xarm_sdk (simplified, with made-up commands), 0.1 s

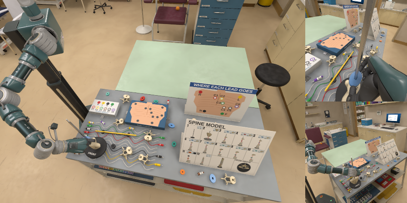R 137 -629 140, 17 46 -87, 94 -35 0, 26, tips 19 19 107, 17 74 107, 6 45 63, -10 43 56, -22 42 51. Base. Camera 430 -1067 969, 14 56 -82, 95 -30 -5
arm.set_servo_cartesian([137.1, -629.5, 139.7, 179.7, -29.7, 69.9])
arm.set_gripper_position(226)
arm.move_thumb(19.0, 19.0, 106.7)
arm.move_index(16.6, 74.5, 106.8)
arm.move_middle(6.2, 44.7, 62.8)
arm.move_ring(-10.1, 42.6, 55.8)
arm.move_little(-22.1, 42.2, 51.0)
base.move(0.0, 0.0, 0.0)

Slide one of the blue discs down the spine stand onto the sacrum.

arm.set_servo_cartesian([135.5, -631.0, 99.0, 179.8, -29.4, 69.8])
arm.set_gripper_position(96)
arm.move_thumb(18.3, 26.7, 104.8)
arm.move_index(16.9, 67.5, 105.3)
arm.move_middle(6.2, 44.7, 63.6)
arm.move_ring(-10.5, 42.1, 56.2)
arm.move_little(-21.7, 42.2, 51.1)
